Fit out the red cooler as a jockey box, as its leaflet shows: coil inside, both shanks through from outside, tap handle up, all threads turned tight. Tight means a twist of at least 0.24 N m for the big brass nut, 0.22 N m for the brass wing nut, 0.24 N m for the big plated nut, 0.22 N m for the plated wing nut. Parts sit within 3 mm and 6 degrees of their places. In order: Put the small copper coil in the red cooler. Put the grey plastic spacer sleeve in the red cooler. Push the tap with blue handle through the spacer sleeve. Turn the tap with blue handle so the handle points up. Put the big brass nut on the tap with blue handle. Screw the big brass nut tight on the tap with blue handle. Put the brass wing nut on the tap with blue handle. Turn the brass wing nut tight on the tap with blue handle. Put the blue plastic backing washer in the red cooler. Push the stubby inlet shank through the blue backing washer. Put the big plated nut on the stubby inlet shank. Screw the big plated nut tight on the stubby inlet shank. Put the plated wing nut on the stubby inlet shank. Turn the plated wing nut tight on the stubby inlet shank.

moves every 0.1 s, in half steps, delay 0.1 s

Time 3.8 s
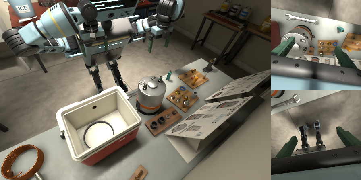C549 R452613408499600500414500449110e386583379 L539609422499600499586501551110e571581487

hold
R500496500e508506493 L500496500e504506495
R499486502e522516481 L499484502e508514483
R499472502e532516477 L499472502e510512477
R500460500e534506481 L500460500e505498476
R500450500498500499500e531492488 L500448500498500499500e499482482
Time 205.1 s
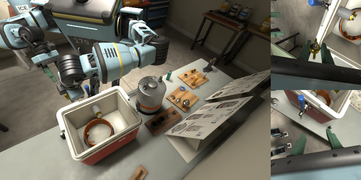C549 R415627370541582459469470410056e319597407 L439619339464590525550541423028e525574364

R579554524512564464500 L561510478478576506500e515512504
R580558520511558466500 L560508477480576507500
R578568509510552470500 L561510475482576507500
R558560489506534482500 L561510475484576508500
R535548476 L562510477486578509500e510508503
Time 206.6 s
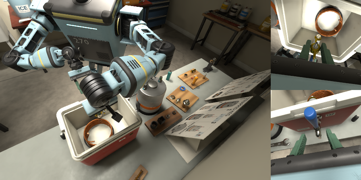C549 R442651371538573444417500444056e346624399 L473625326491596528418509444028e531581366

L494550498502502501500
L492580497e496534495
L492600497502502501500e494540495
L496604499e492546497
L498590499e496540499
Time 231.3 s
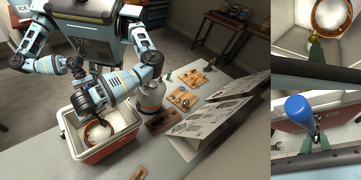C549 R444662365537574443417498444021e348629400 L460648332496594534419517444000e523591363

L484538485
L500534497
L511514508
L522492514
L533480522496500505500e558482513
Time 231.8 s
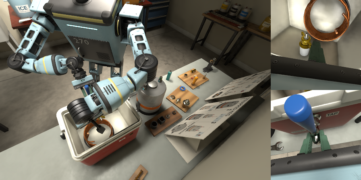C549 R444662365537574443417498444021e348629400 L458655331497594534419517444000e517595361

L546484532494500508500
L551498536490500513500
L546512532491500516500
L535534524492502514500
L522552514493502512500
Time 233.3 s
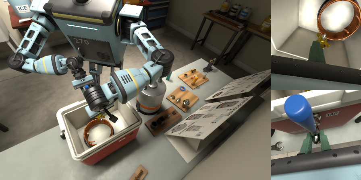C549 R444662365537574443417498444021e348629400 L467648337494595531419513443000e534591366

L489490492
hold
L498500499
hold
L498500499500500500540
L494502498500500500540
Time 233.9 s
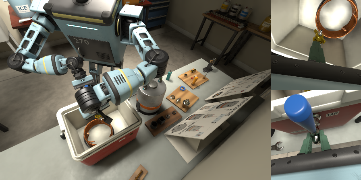C549 R444662365537574443417498444021e348629400 L464646336496594534419517444000e527590364

L488504496501500496540
L484510491508502479535
L485516486516502459500
L485518486518502449500e368496479
L487516490517502450500e368492489
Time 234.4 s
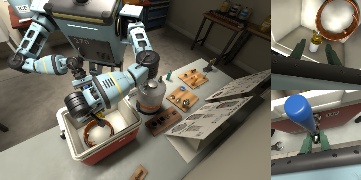C549 R444662365537574443417498444021e348629400 L461648334511591540423533446056e515590361

L501522498510502470500e422494497
L518534509503502490500e488500499
L528540513e523506500
L522542514500500500497e523512500
L512526507
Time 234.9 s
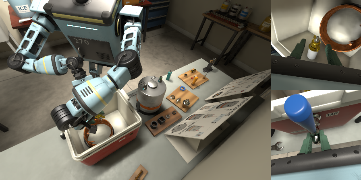C549 R444662365537573443417498444021e348630400 L463656334532582547432554451056e500590359

hold
L500500500500500500497
hold
L500500500500500500497
L500500500
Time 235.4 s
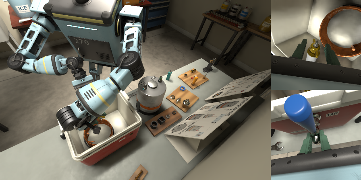C549 R444662365537573443417498444021e348630400 L465659335532582547432555451050e501591359

L500500500500500500497
hold
L500500500500500500497
hold
L500500500500500500497
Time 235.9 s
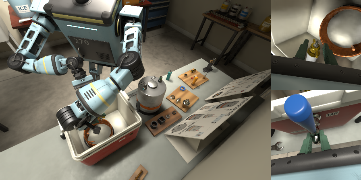C549 R444662365537573443417498444021e348630400 L465659335532582547432555451041e501591359

hold
L500500500500500500497
hold
L500500500500500500497
hold
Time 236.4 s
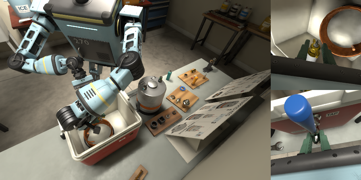C549 R444662365537573443417498444021e348630400 L465659335532582547432555451035e501591359

L500500500500500500497
hold
L500500500500500500497
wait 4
L500502500493500510500
L500502500486502522500
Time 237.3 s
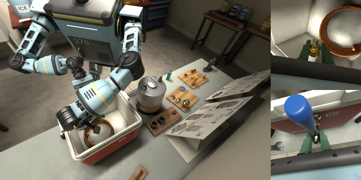C549 R444662365537573443417498444021e348630400 L465659335532582547432555451028e501591359

L498502499481502528500
L498502499481502528500
L498504499480502530500
L498502499481502528500
L498502499487500520500
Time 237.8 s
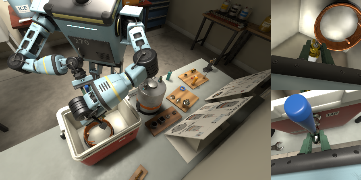C549 R444662365537573443417498444021e348630400 L464659335511594531421528445028e519588361

L498502499492500511500
hold
hold
L497502500492500514500
L496502499482502527500e554500521
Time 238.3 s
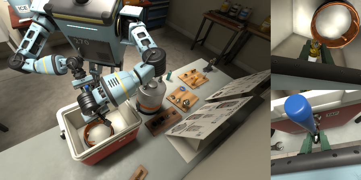C549 R444662365537573443417498444021e348630400 L464660335502597525419516444028e526588363

R500500500 L496502499476502535496
L496500499475502536508
L496500499482502527500
L497500500491502516500
hold
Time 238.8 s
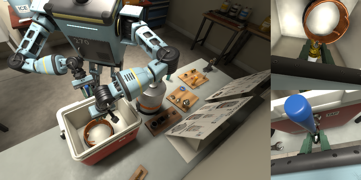C549 R444662365537573443417498444021e348630400 L464660335476597507418484445029e541590370

hold
L497500500495500506500
L497500500490500513500
L497500500490500517500
L497500500490502517500
